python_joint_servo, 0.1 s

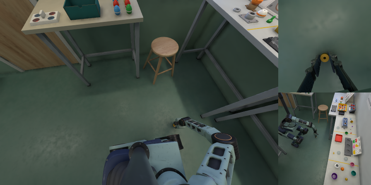R joints -20 113 29 65 -91 26 -79, 332 286 28, 0 0 -100, -3 -100 0, 29. Torso joints 16. Base. Head 85 64. Camera -74 196 1130, 4 43 -90, 100 -9 0
arm.servo_j([-0.357, 1.973, 0.503, 1.128, -1.587, 0.456, -1.378])
arm.gripper.move(0.029)
torso.move(0.016)
base.move(0.000, 0.000, 0.000)
head.move(1.479, 1.121)

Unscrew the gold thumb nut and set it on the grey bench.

arm.servo_j([-0.356, 1.956, 0.498, 1.150, -1.594, 0.455, -1.361])
arm.gripper.move(0.018)
